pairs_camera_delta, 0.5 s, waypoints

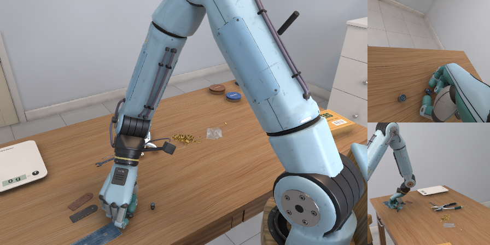R -138 237 759, 0 87 50, -25 49 -84, 11, tips 17 28 106, 18 65 108, 6 43 74, -10 40 66, -21 39 60. Camera 581, 0 -87 -50

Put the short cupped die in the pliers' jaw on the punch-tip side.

rotation rx=+0.1 ry=-0.4 rz=-0.1 grip=-7 thumb thumb_x=+0 thumb_y=+5 thumb_z=+0 index index_x=+0 index_y=-5 index_z=+0 middle middle_x=+0 middle_y=+0 middle_z=-1 ring ring_x=+0 ring_y=+0 ring_z=+0 little little_x=+1 little_y=+0 little_z=+0
